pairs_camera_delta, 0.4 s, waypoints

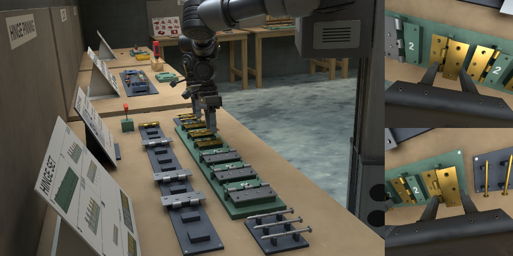R 20 -57 1625, 10 99 14, -21 -12 97, 50. L 68 3 1421, 10 99 13, -21 -11 97, 50. Base. Camera 514, -6 -95 -31

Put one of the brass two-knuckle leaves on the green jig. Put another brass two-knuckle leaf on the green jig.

R: position x=+0 y=+6 z=+1 rotation rx=+0.0 ry=+0.1 rz=+0.1 grip=-10 | L: position x=+0 y=+8 z=+4 rotation rx=+0.2 ry=-0.1 rz=+0.1 grip=-10
